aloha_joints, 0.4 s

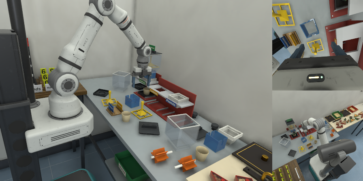R joints -5 25 109 0 46 -72, 553 40 166, 0 -1 -100, 97 -23 0, 95. Torso joints 454. Base. Camera -147 -845 585, 56 74 -38, 82 -57 7
[-0.084, 0.436, 1.908, -0.009, 0.799, -1.251, 0.87, 0.454, 0.000, 0.000, 0.000]

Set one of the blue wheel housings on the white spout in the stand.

[-0.188, 0.482, 1.993, 0.002, 0.667, -1.433, 0.87, 0.454, 0.000, 0.000, 0.000]
